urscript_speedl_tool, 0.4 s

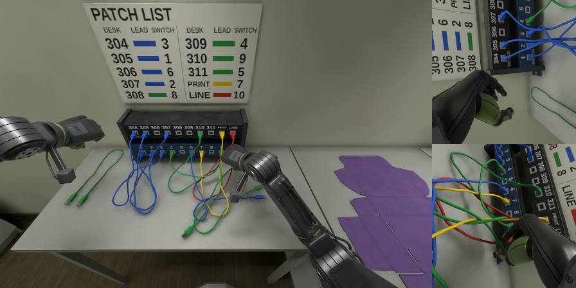R 69 471 406, 21 86 46, -77 -14 62, 1, tips 15 34 124, 16 58 126, 6 44 71, -10 40 63, -21 39 57. L -405 340 390, -55 71 44, -62 0 -78, 16, tips 15 -25 124, 15 -68 125, 6 -44 74, -10 -40 66, -22 -39 59. Base. Head 0 42. Camera 1351, 0 66 75, 100 0 0

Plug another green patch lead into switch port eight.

speedl(in_tool([-0.013, 0.009, -0.021, -0.18, -0.14, -0.33]), a=5) # right
rq_move(255) # right
set_thumb([0.001, 0.003, -0.002]) # right
set_index([0.000, 0.000, 0.000]) # right
set_middle([0.000, 0.000, -0.010]) # right
set_ring([0.000, 0.000, -0.009]) # right
set_little([0.000, 0.002, -0.006]) # right
speedl(in_tool([0.000, 0.000, 0.000, 0.00, 0.00, 0.00]), a=5) # left
rq_move(213) # left
set_thumb([0.000, 0.000, 0.000]) # left
set_index([0.000, 0.000, 0.000]) # left
set_middle([0.000, 0.000, 0.000]) # left
set_ring([0.000, 0.000, 0.000]) # left
set_little([0.000, 0.000, 0.000]) # left
set_base([0.000, 0.000, 0.000])
set_head([0.00, 0.00])
